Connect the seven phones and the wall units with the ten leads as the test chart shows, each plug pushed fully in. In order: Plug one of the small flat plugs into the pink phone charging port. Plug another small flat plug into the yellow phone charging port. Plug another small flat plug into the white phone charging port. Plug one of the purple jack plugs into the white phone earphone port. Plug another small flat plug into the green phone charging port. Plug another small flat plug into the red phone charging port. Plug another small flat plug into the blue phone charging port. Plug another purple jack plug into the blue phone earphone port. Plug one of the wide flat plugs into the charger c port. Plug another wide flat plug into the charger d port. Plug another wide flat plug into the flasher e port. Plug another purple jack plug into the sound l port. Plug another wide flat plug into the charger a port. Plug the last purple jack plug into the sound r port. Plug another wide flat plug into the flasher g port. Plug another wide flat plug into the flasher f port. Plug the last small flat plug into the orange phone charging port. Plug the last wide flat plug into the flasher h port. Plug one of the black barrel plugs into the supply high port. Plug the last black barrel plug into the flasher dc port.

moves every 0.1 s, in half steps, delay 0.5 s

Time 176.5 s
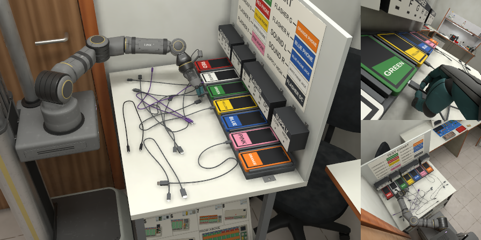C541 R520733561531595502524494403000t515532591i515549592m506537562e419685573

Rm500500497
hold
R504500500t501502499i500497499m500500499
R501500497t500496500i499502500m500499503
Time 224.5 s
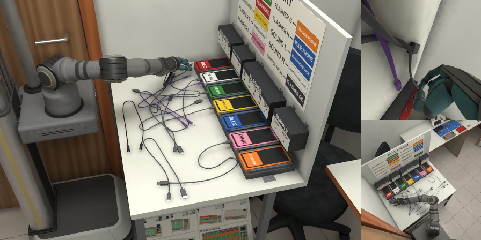C541 R510730610586546524474498596001t514530590i517550591m505538552e444669513

R503498501496504532500
R502498499496504532500
R502500499497504534500
R502500499497504534500
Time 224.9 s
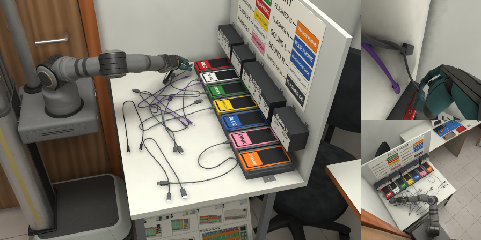C541 R510730610577560522476495597001t514530590i517550591m505538552e444664517

R503500501497504534500
R503500501496504532500
R503500501496504532500e504496535
R502500499496504532500
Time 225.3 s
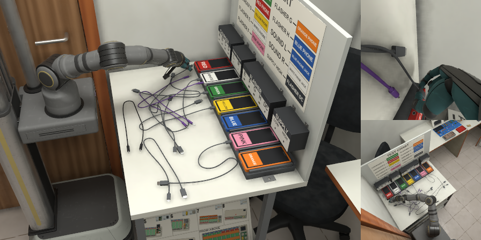C541 R510731610566573519479493598001t514530590i517550591m505538552e443661521

R502500499496504532500
R502500499496502532500
R504502500497502523500
R509500501
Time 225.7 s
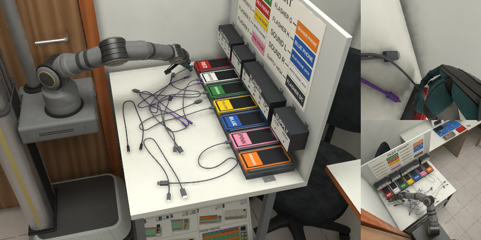C541 R510731610548586516484491598001t514530590i517549591m505538552e444659527

R509500501
R507500501
R507498501492500497500
R504498500485500496500
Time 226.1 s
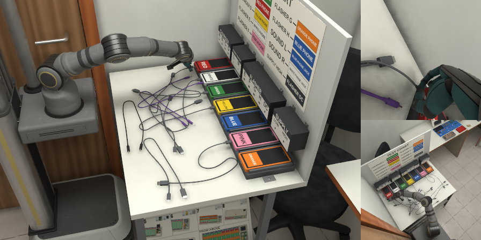C541 R510732610531594513487490599001t514530590i517549591m505538552e445661532

R503498501481500495500
R503500501483500496500
R503500501495500498500
R502500499510500502500t501507497
